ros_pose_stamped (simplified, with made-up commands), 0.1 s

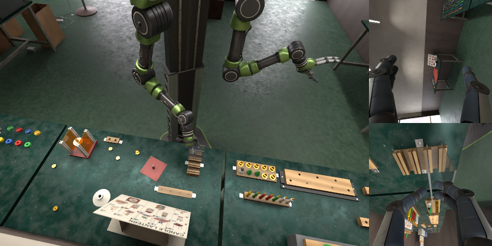R 364 -109 154, 20 32 -93, -85 53 0, 13, tips 0 -16 145, 12 15 147, -12 15 147. L 339 664 512, 49 86 -14, -8 -12 -99, 126, tips 0 75 145, 12 -74 147, -12 -74 147. Base. Camera 818 -401 1176, -53 24 -81, 38 92 3
right_pose: {position: {x: 0.3636, y: -0.1086, z: 0.1543}, orientation: {x: -0.476, y: 0.859, z: 0.093, w: 0.166}}
right_gripper: {position: 0.0133}
right_thumb: {thumb_x: 0.0000, thumb_y: -0.0157, thumb_z: 0.1451}
right_index: {index_x: 0.0115, index_y: 0.0147, index_z: 0.1467}
right_middle: {middle_x: -0.0115, middle_y: 0.0146, middle_z: 0.1466}
left_pose: {position: {x: 0.3388, y: 0.6642, z: 0.5117}, orientation: {x: -0.730, y: 0.196, z: -0.167, w: 0.633}}
left_gripper: {position: 0.1261}
left_thumb: {thumb_x: 0.0000, thumb_y: 0.0752, thumb_z: 0.1454}
left_index: {index_x: 0.0115, index_y: -0.0741, index_z: 0.1465}
left_middle: {middle_x: -0.0115, middle_y: -0.0741, middle_z: 0.1465}
base: {forward: 0.0000, left: 0.0000, turn_left: 0.000}

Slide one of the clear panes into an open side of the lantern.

right_pose: {position: {x: 0.3633, y: -0.1088, z: 0.1443}, orientation: {x: -0.476, y: 0.859, z: 0.093, w: 0.166}}
right_gripper: {position: 0.0134}
right_thumb: {thumb_x: 0.0000, thumb_y: -0.0162, thumb_z: 0.1450}
right_index: {index_x: 0.0115, index_y: 0.0146, index_z: 0.1467}
right_middle: {middle_x: -0.0115, middle_y: 0.0152, middle_z: 0.1465}
left_pose: {position: {x: 0.3387, y: 0.6644, z: 0.5117}, orientation: {x: -0.730, y: 0.196, z: -0.167, w: 0.633}}
base: {forward: 0.0000, left: -0.0002, turn_left: 0.000}
